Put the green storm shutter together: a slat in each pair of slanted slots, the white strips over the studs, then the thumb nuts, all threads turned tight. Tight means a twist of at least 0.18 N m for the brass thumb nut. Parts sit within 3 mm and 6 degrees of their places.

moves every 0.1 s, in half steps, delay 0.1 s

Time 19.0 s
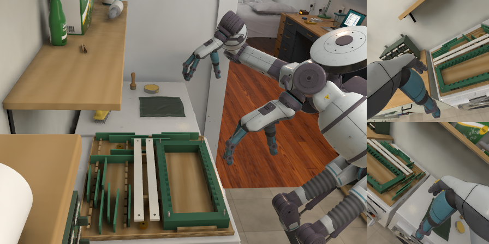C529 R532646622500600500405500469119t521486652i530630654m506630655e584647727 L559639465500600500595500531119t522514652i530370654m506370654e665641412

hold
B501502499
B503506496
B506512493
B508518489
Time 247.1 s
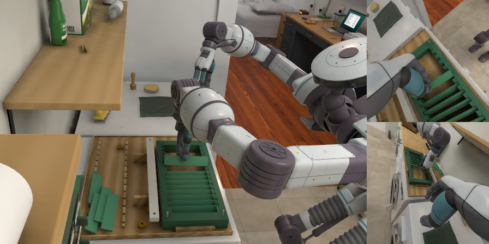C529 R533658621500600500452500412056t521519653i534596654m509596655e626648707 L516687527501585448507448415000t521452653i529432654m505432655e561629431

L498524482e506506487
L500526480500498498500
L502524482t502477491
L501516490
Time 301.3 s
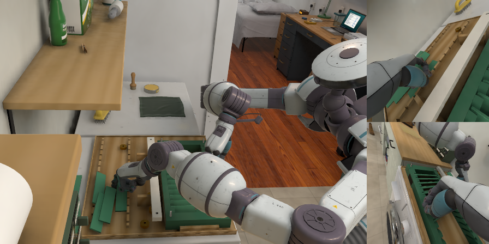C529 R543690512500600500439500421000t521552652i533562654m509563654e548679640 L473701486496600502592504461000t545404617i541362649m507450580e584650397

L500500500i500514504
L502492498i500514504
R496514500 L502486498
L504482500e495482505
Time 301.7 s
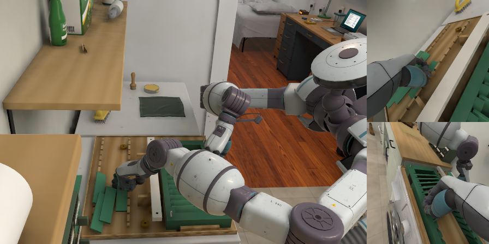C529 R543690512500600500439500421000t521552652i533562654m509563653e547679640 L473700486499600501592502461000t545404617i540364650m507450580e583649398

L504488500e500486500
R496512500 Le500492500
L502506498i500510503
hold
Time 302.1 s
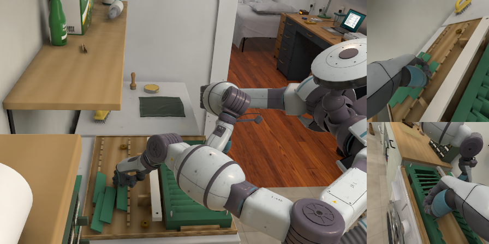C529 R543690512500600500439500421000t521552652i533562654m509563653e547679640 L473697486499600500592501461000t545404617i540366650m507450580e583647398

R498514500 Li499509503
L504504498
L508498499
L510494499i500509503
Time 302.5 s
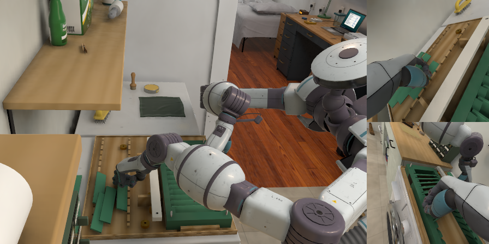C529 R543690512500600500439500421000t521552652i533562654m509563653e547679640 L473697486499600500592501461000t545404617i540365650m507450580e583647398

L512494501
L514496502
L514496502
L514498500
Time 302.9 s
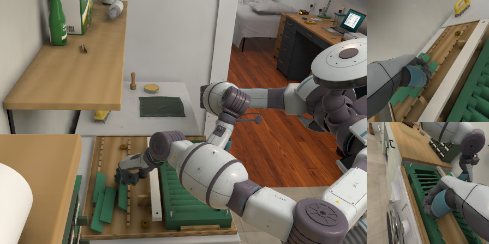C529 R543690512500600500439500421000t521552652i533562654m509563653e547679640 L475694486499600500592501461000t545404617i539364650m507450580e584646397

L512500499i501509503
L510504499
Li501508503
Li501507502
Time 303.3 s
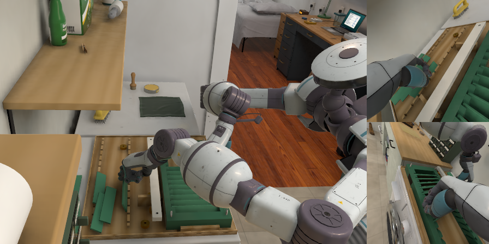C529 R543690512500600500439500421000t521552652i533562654m509563653e548679640 L478692486498600500592502461000t545404617i540366651m507450580e586645396

Li500497499
Li500492497
Li499492497
L490504499
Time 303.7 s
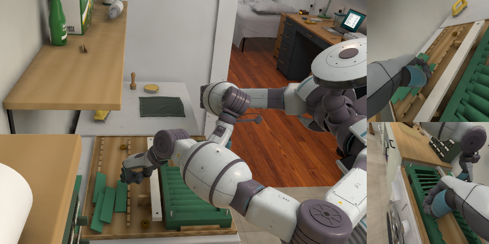C529 R543690512500600500439500421000t521552652i533562654m509563653e547679640 L478693486500600500592500460000t545404617i541369651m507450580e585645396

L478510499
L470514498i500499500
L470516496
L476518497502500500500
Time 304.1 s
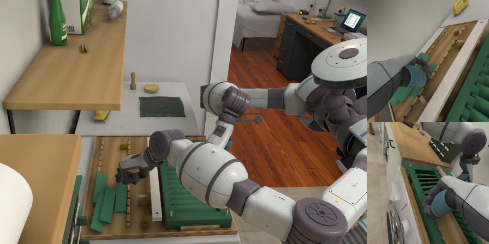C529 R543690512500600500439500421000t521552652i533562654m509563653e547679640 L475694486500600499592499460000t545404617i540364650m507450580e583646398

L486522498
L494524499e500502500
L498522500
L502514500
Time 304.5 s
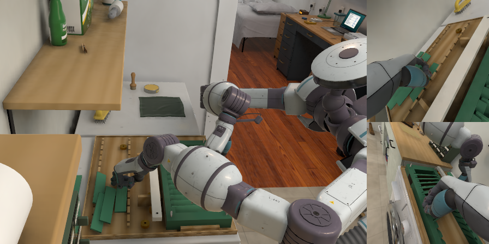C529 R543690512500600500439500421000t521552652i533562654m509563653e547679640 L472699486500600500592500460000t545404617i540364650m507450580e582648399

L506510499
L508506499
L508506501
Li500503501
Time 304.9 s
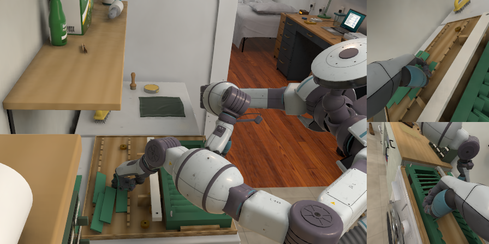C529 R543690512500600500439500421000t521552652i533562654m509563653e547679640 L473700486500600500592500460000t545404617i540362649m507450580e583648398

hold
L500496500499500488500i501505502
L496482500501500474500i501506502
L494472501504502464500
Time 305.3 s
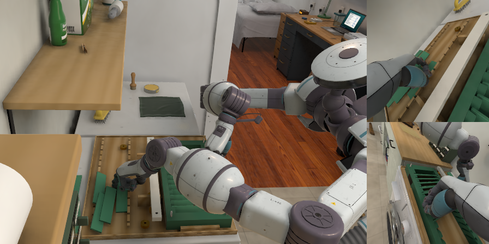C529 R543690512500600500439500421000t521552652i533562654m509563653e547679640 L474700486503600501592498461000t545404617i539360648m507450580e582648399

L494468501505502462500i501507502
L492470499503502462500i501505502
L490470499503500462500i501500500e459476553
L496474500504500470500i500497499
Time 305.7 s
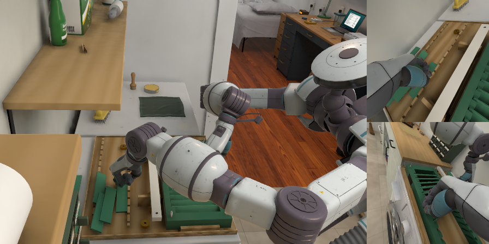C529 R543690512500600500439500421000t521552652i533562654m509563653e547679640 L474693486529596504588475460000t545404617i540367650m507450580e574645408

L502478500502500482500
L508486501501500490500
L510490501
L512494501
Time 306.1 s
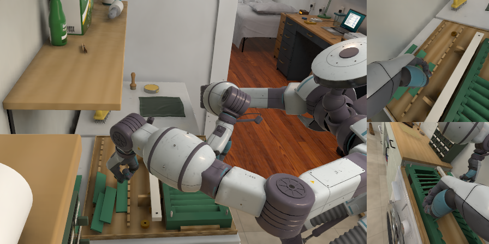C529 R543690512500600500439500421000t521552652i533562654m509563653e548678640 L475687486544590506583462459000t545404617i540365650m507450580e570642414

L512496499
L508500499
L502502500
hold
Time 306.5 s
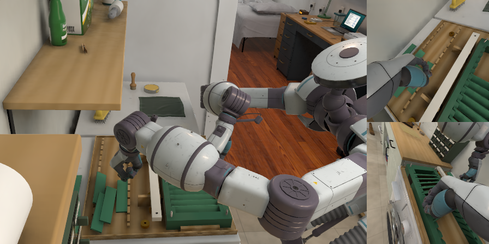C529 R543690512500600500439500421000t521552652i533562654m509563653e548678640 L478686486544590505583462459000t545404617i540364650m507450580e571641412

hold
hold
L494508499499500510500
L490514499498500520500
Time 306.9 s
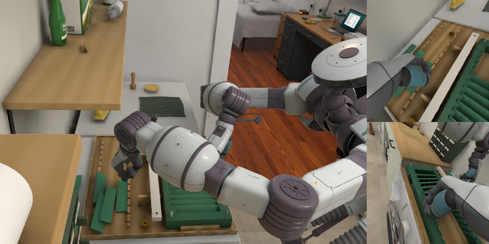C529 R543690512500600500439500421000t521552652i533562654m509563653e548678640 L478686486543590505583463459000t545404617i540364650m507450580e571641412

L486520496497500528500
L482524496496500534500e526508467
L484526498496500534500e528504467
L486524498496500530500
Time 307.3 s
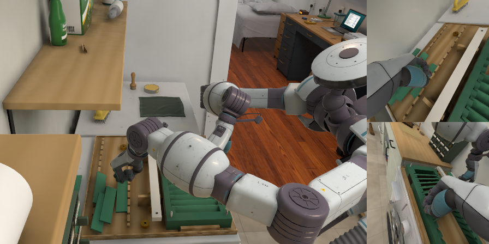C529 R543690512500600500439500421000t521552652i533562654m509563653e548679640 L474691486522597502590480460000t545404617i540364650m507450580e576643406

R496512500 L490522499499500524500
L494528499500500520500
R496514500 L496528498498500516500
L496526500498500514500
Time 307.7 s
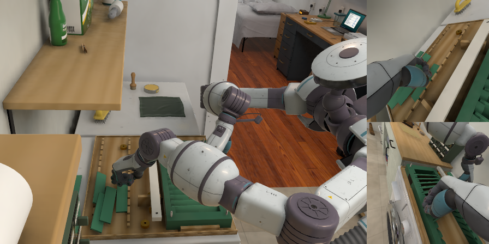C529 R543690512500600500439500421000t521552652i533562654m509563653e548678640 L472696486505600501592496461000t545404617i540364650m507450580e580645401

L498522500
L500518500
L500512500
L502508500
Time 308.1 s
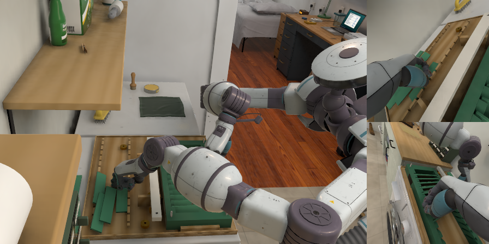C529 R543690512500600500439500421000t521552652i533562654m509563653e548678640 L472700486500600500592500461000t545404617i540364650m507450580e582648399

L504504498
L506504499
L506504501
L506504503i500502501
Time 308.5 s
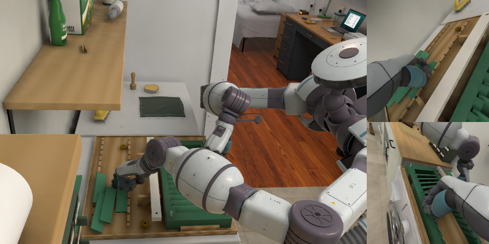C529 R543690512500600500439500421000t521552652i533562654m509563653e548678640 L473700486500600500592500461000t545404617i540362648m507450580e583648399

L504508502i500504502
L502514500
L500518500i501506503
L500520500i502507503e498500502
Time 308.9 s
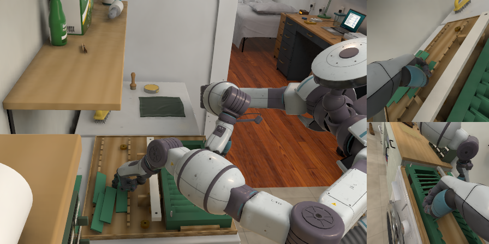C529 R543690512500600500439500421000t521552652i533562654m509563653e548678640 L474701486499600501592501461000t545404617i539359648m507450580e583649398

Li502508503
hold
Li502509503
Li502510504
Li501511504
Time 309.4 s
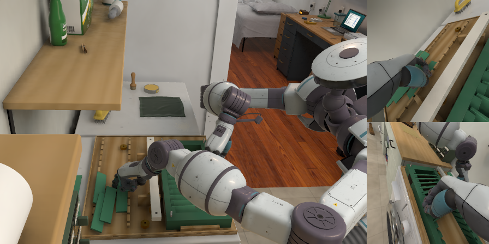C529 R543690512500600500439500421000t521552652i533562654m509563653e548679640 L474701486498600502592503462000t545404617i540360648m507450580e584649397

hold
Li501511504
L502520500i501512504
L502524498i501513504
L502526498
Li501514504
L502518498
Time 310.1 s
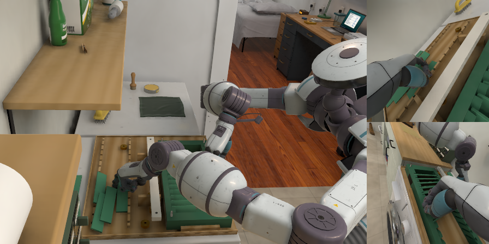C529 R543690512500600500439500421000t521552652i533562654m509563653e548679640 L474701486497600502592504462000t545404617i541361648m507450580e584649397

L502510498i500515505
L502500500
L502492500i500516505
L500482498498502486500i500515505
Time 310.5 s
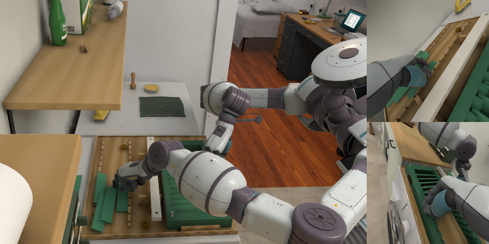C529 R543690512500600500439500421000t522552653i533562654m509562653e548678640 L474701486498600502592502462000t545404617i541362649m507450580e584649397

R496512500 L498472498499502472500
L496466502502504464500e461468542
L496470502503504460500
L496472500503502460500
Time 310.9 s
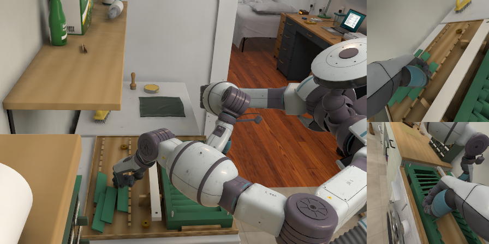C529 R543690512500600500439500421000t521552652i533562654m509562653e547678640 L473695486514599502592488462000t545404617i540366650m507450580e579644402

L496478500503502460500i500510503
R498514500 L498486500504504470500
L502498500500504484500i500508502
hold
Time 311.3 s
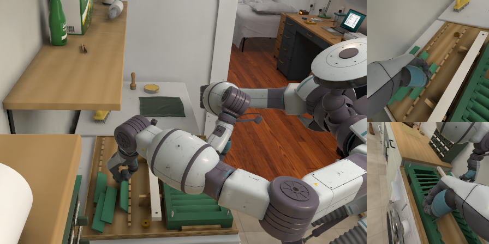C529 R543690512500600500439500421000t522552652i533563654m509562653e547678640 L473689486538592506586467460000t545404617i540369652m507450580e571642412

Li500493498
Li500489497
hold
R498508500 L496500500i500495498
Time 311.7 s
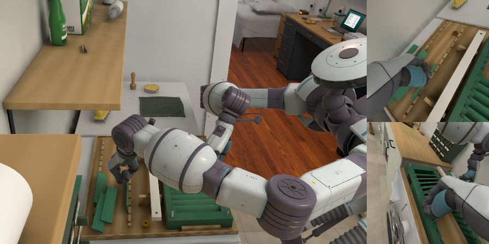C529 R543690512500600500439500421000t521552652i533563654m509562653e548679640 L474689486541591505584465460000t545404617i540369652m507450580e570642413

R498486500 L492492499
R498462504 L490482499
R498446514 L494466499
R498444532 L498456502500498502500e500476504
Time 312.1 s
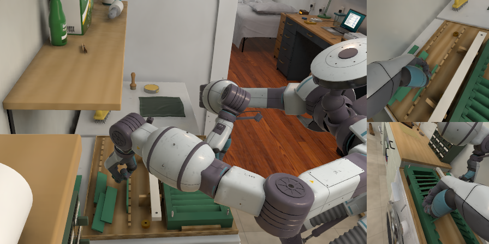C529 R542686513500600500439500421000t521552652i533563654m509562653e547676639 L473687485541591504584464459000t545404617i541364650m507450580e570641414

R496458564500498500500 L498468502499490510500e509478489
R495472592500494500500e547484590 L500484504496482518500e521482474
R493480606e564488606 L500494502493476521500
R493480608500496500500e570488601 L500492504493474525500
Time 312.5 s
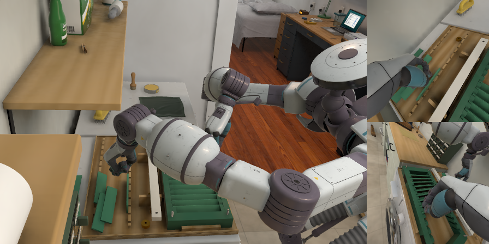C529 R542677525500600500441500420000t521552652i533563654m509562653e552672651 L472681486534594506589470466000t545404617i540364650m507450580e572637412

R493484608500494498500t501502500i500499500m500499500e576490600 L500498502493472525500
R491482608500494498500t500501500m500500501 L498496504493472525500
R491482608500494498500t501500500i501500500m500501501 L496498503491472525500
R493482608t501500499 L497496506491474525500
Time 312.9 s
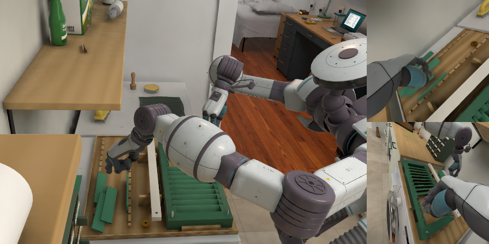C529 R540672549500600499444499417000t521551653i534563655m509563654e568669673 L471680486515599506598486487000t545404617i540364650m507450580e577633406

R493482608502496500500 L499498506493474523500
R493482608502494500500t500501499i499499499m500500499 L498498504493476521500
R491482608500494498500i499499500e597468564 L498498502494482515500e500488502
R491482608500496498500e598464558 L498500502497488510500
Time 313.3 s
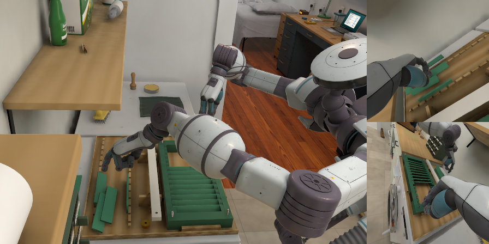C529 R538668573499600500447499415000t522551652i534563654m509563654e589665690 L469679487496600501600503507000t545404617i540364650m507450580e579631405

R493482608502496500500e597460550 L498498502497496506500
R493482608502494500500t501502500m500499500
R491480606500494498500 L500502500500500500500
R491482604500496498500
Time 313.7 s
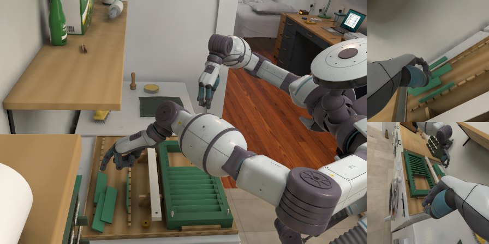C529 R537664596499600499450499413000t522551652i534563655m509563654e611656702 L469678487491600499599509512000t545404617i540364650m507450580e579630405

R492484598502496498500
R494486584502496500500i499499499
R497490558
R498494536
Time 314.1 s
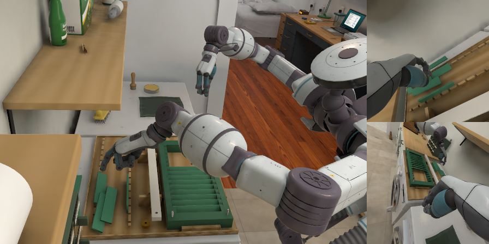C529 R535661617500600499454499411000t522551653i534564655m509563654e626648707 L469679487491600499599509513000t545404617i540364650m507450580e579630405

R498498516 L500500500
hold
L500500500
hold
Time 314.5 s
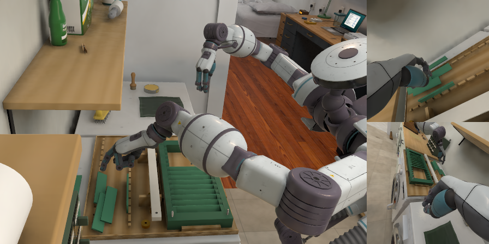C529 R535660622500600500454499411000t522551653i533564654m509563654e629646707 L469679487491600499599509513000t545404617i540364650m507450580e579630405

hold
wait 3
L502500498
hold
L500500500
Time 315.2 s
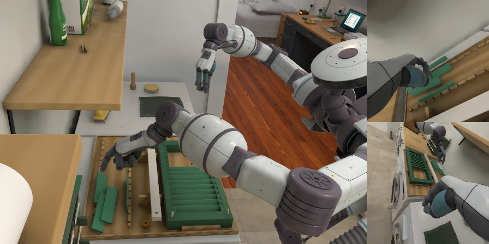C529 R535660622500600500454500411000t522551653i533564654m509563654e629647707 L469679487491600499599509513000t545404617i540364650m507450580e579630405

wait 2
Lt500503504i499500501m500500502
Lt498522520i496502502m500502517
Lt491558537i493505503m500484552
Lt485589533i491507503m499442569
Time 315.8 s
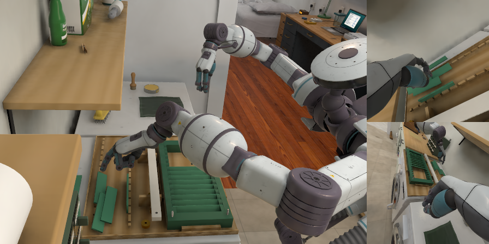C529 R535660622500600500454500411000t522551653i533564654m509563654e629647707 L469679487491600499599509513000t545409623i539364650m507451584e579630405

Lt481582517i493505502m499429554
Lt484558500i496502501m499442524
Lt490529495m499472503
Lm500483500
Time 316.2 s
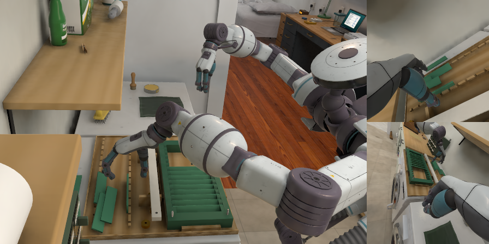C529 R535660622500600500454500411000t522551653i533564654m509563654e629647707 L469679487491600499599509512102t526500655i530370653m506387654e579630405

Lm500489500
Lt499496501i500506501m500505500
L500502500t500492501i500509501m500512500
L500504500t500488501i500511501
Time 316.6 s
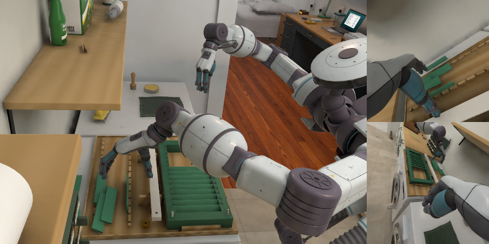C529 R535660622500600500454500411000t522551653i533564654m509563654e629647707 L469679487491600499599509512119t521512652i530371654m506372655e579630405

L500504500t500489500i500510500m500508500
L500504500t500490500i500510500m500508500
L500504500t500490500i500511500m500510500
L500504500t500489500i500511500m500511500
